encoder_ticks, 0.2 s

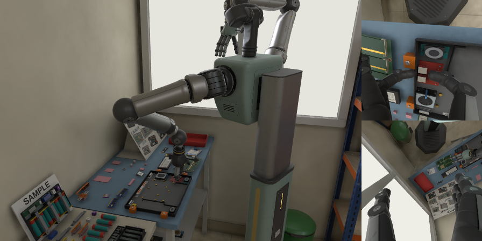R joints 0 147 60 121 -84 73 70, 292 -179 604, 0 0 -100, 0 100 0, 126, tips 0 -75 145, 23 74 147, 0 74 147, -23 74 147. L joints 69 58 -121 133 -44 -42 87, 280 201 18, 11 -14 -98, -48 86 -18, 24, tips 0 21 129, 23 -99 132, 0 -20 130, -23 -100 131. Torso joints 817. Base. Camera -660 1139 790, 66 -67 -34, -71 -71 0
2043,3717,2726,3424,1089,2883,2841,126,0,-75,145,23,74,147,0,74,147,-23,74,147,2833,2705,676,3557,1546,1574,3036,24,0,21,129,23,-99,132,0,-20,130,-23,-100,131,817,0,0,2048

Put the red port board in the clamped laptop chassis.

2043,3717,2726,3424,1089,2883,2840,126,0,-75,145,23,74,147,0,74,147,-23,74,147,2839,2707,678,3565,1534,1575,3047,25,0,22,129,23,-102,130,0,-21,131,-23,-102,130,817,0,0,2048
